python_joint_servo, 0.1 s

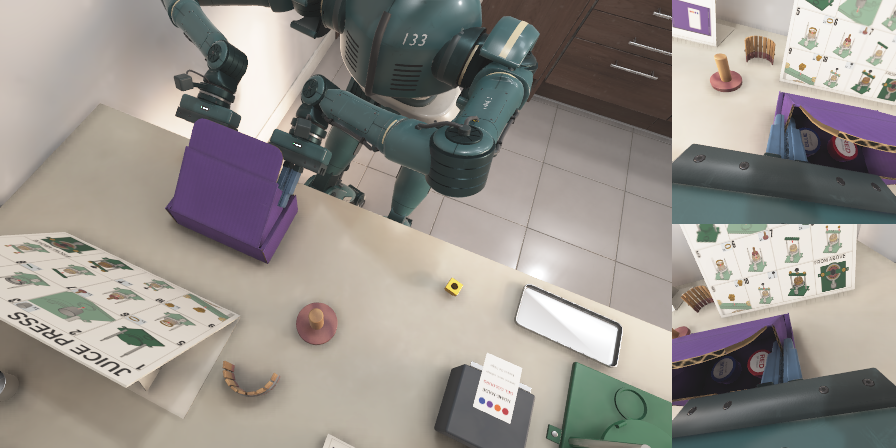R joints 74 66 -74 135 -148 65 67, 496 -199 963, 85 16 -49, 19 -98 1, 2. L joints 107 7 -105 117 -134 101 118, 467 -5 964, 86 13 -49, 14 -99 -1, 2. Torso joints 298. Base. Camera 714 274 1604, -37 -23 -90, -56 83 2
right.servo_j([1.285, 1.147, -1.290, 2.362, -2.579, 1.142, 1.172])
right.gripper.move(0.002)
left.servo_j([1.860, 0.124, -1.829, 2.043, -2.345, 1.764, 2.058])
left.gripper.move(0.002)
torso.move(0.298)
base.move(0.000, 0.000, 0.000)

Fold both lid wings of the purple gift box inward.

right.servo_j([1.285, 1.147, -1.289, 2.362, -2.578, 1.143, 1.171])
right.gripper.move(0.000)
left.servo_j([1.856, 0.131, -1.832, 2.046, -2.340, 1.758, 2.054])
left.gripper.move(0.000)
